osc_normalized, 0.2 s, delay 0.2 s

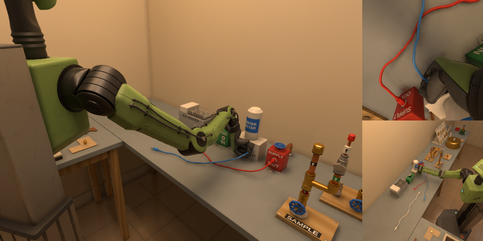R 488 -606 47, -17 -91 -39, 22 35 -91, 0, tips 18 42 103, 19 56 105, 6 45 62, -10 43 56. Base. Camera -378 -497 567, 89 23 -40, 26 -97 0

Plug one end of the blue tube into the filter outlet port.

[-0.001, 0.002, 0.002, 0.000, 0.000, 0.000, 0.80, -0.020, -0.153, 0.070, -0.031, 0.145, 0.063, 0.000, 0.004, 0.033, 0.000, -0.003, 0.013, -0.002, 0.000, -0.001]
